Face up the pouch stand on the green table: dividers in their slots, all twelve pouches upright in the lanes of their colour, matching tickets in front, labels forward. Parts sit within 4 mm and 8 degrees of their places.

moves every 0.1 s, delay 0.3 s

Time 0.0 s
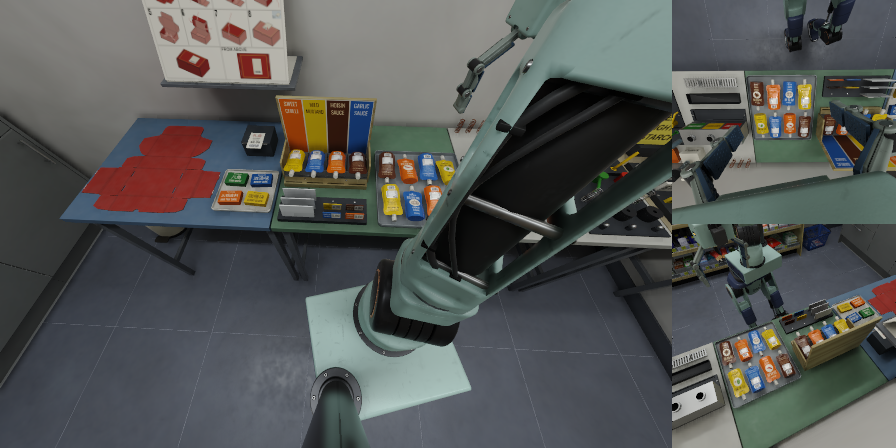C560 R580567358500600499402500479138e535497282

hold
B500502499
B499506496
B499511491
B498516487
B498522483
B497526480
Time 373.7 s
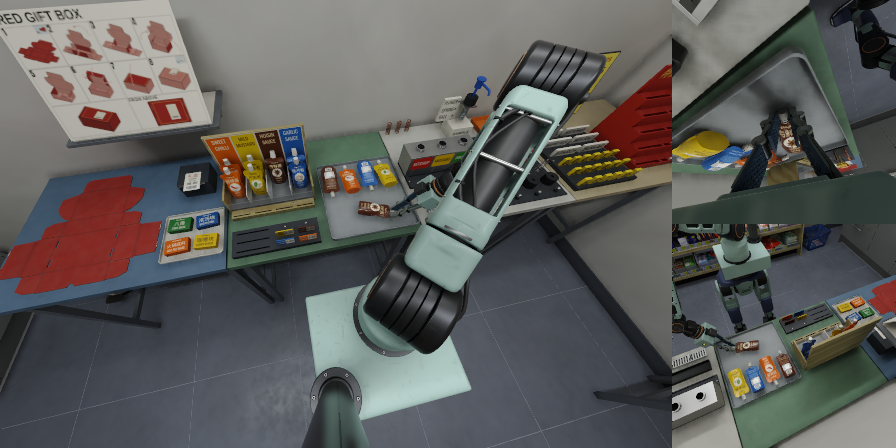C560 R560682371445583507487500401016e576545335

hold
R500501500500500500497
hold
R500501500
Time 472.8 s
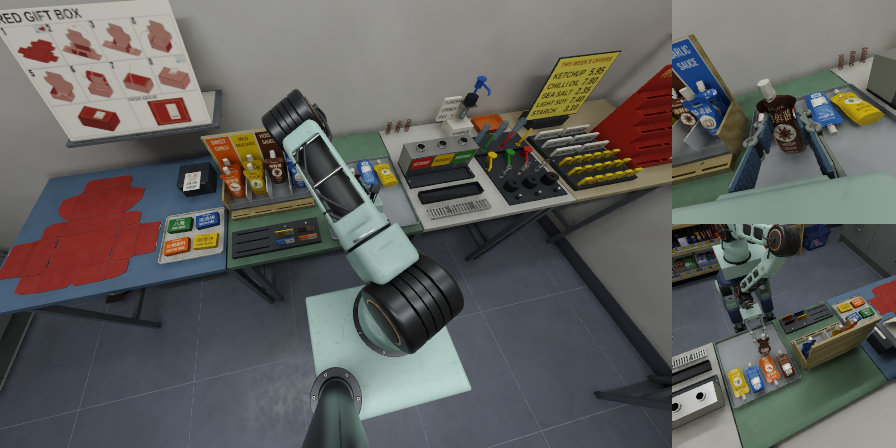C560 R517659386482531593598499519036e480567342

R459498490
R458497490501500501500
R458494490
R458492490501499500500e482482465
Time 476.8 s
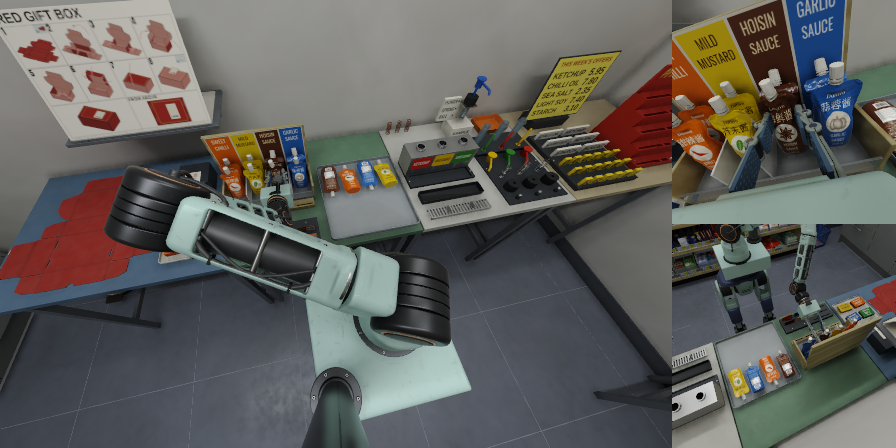C560 R448659396480530593598499521036e446561292

hold
hold
hold
hold
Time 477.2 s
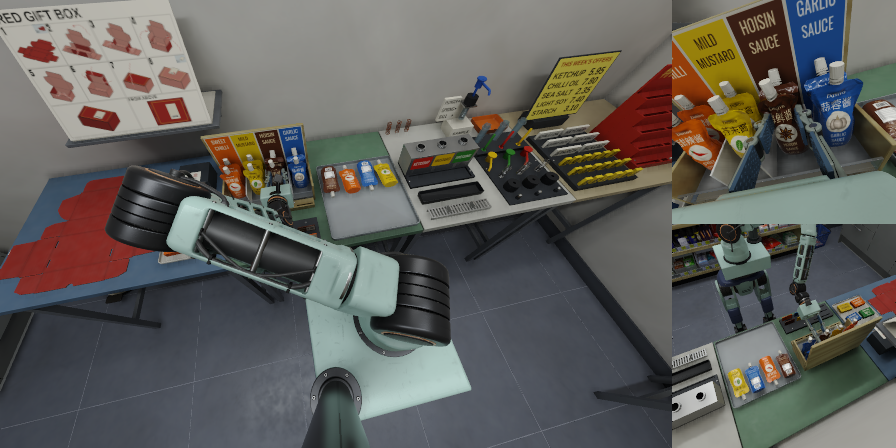C560 R448659396480530593598499521036e446561292

R500500500499498499500
R500500500499496499500
R501500501500495500500
R501500501500494500500
R501500500499494500500
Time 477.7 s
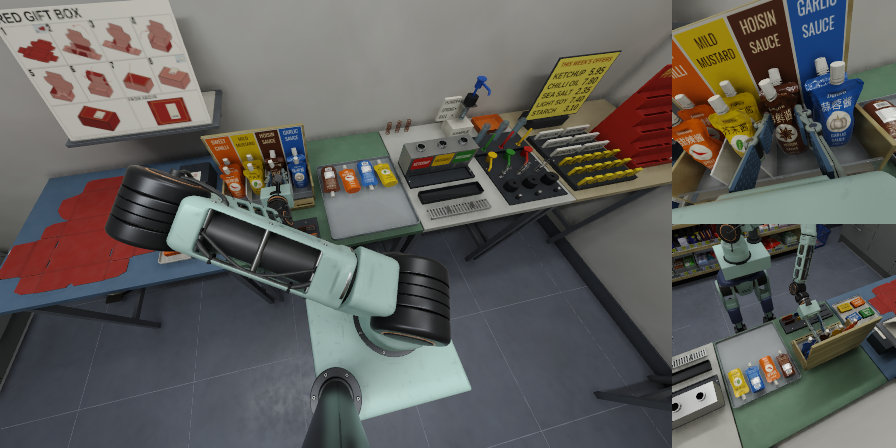C560 R448659396479531593597499523036e446560292

R500500500499496500500
R500500500500498500500
R500500500500499500500
hold
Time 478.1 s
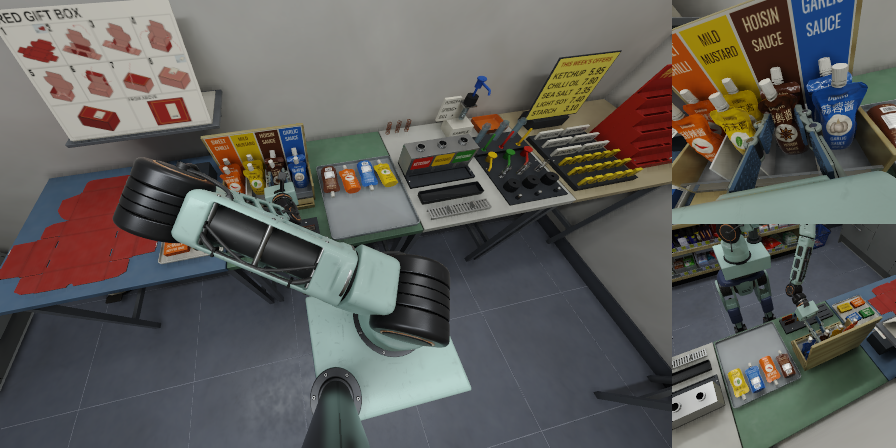C560 R448659397471532590595499531036e447560295

hold
hold
hold
R500500500500499500500
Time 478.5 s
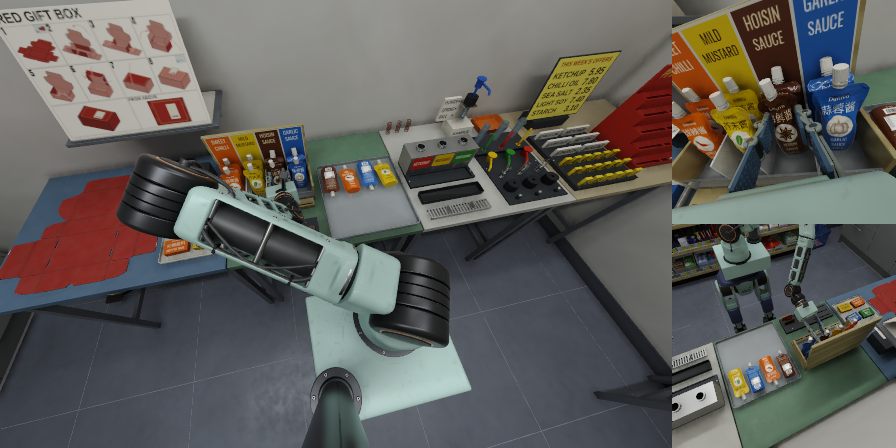C560 R448660397469532590595499533036e448560296

R500501500500498500500
R500501501
R500501501500499500500
R500501500500499500500
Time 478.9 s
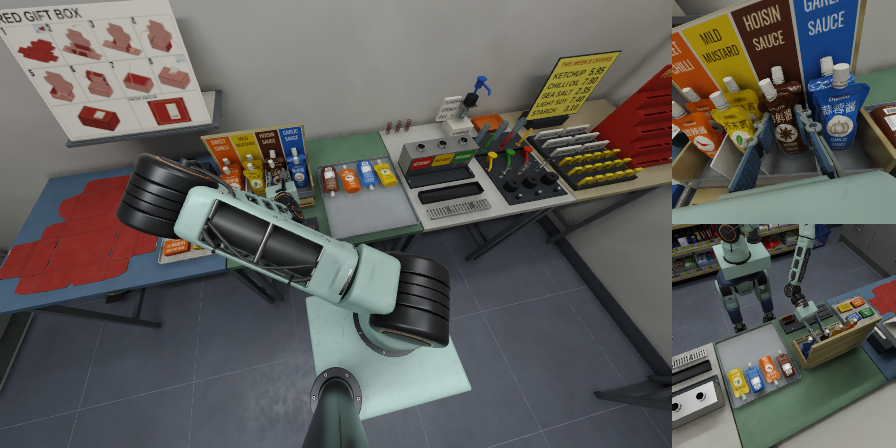C560 R448660397469533589594499533036e448560297

R501500500
hold
hold
hold
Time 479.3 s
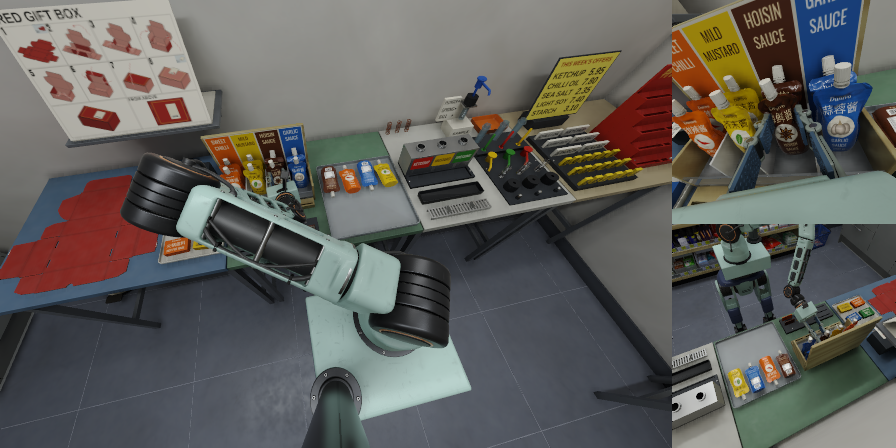C560 R448660397467533589594499535036e448561298

hold
hold
R500501500
R500501501
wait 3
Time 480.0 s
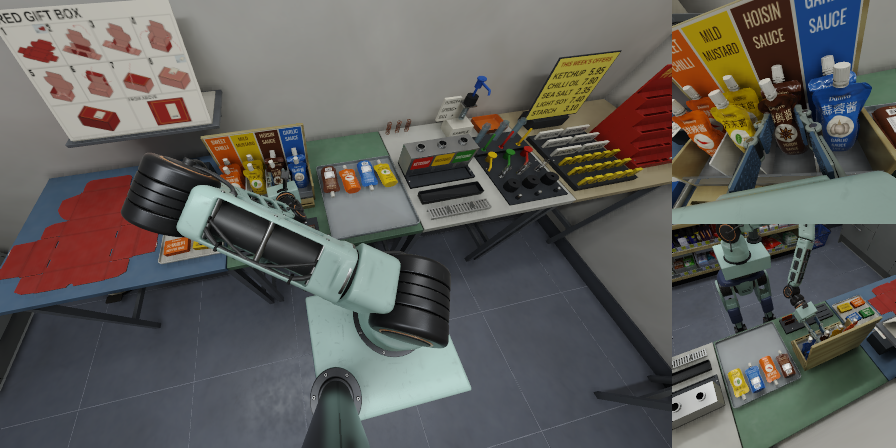C560 R448660397467533589594499535036e448561298

hold
hold
hold
hold
R500501500500500500504
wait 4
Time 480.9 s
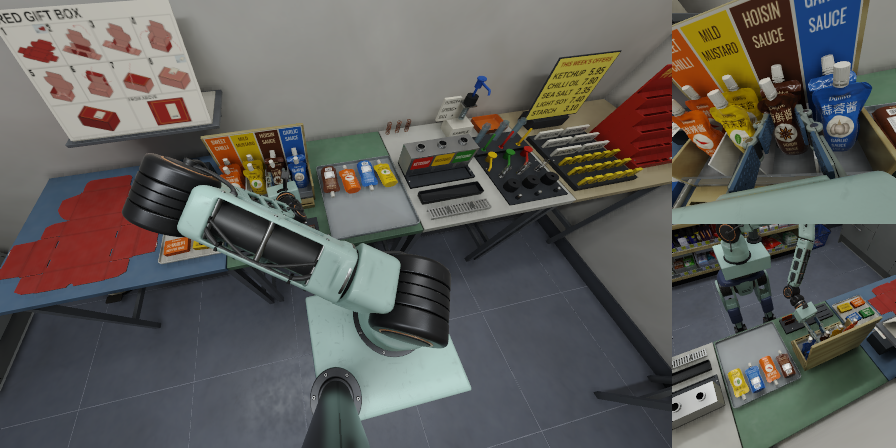C560 R448661397467533589594499535040e448561298

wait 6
R500500500500500500503
hold
hold
hold
hold
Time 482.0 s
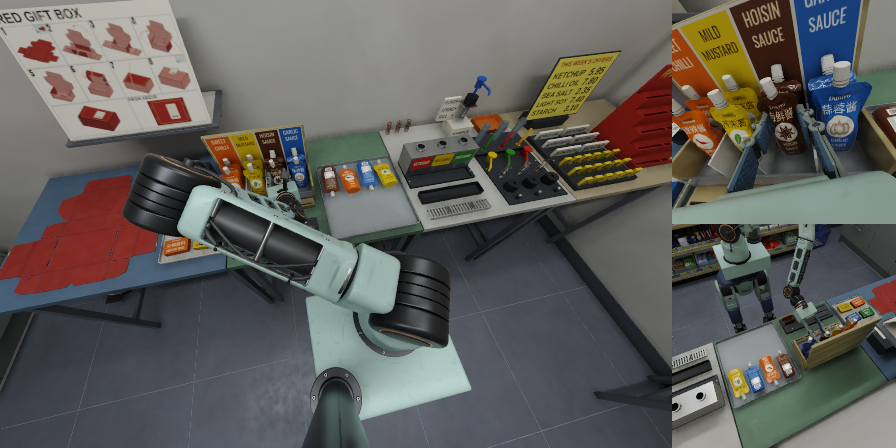C560 R448661397467532589594499535044e448561298

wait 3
R499500500500500500504
hold
R500500500
hold
hold
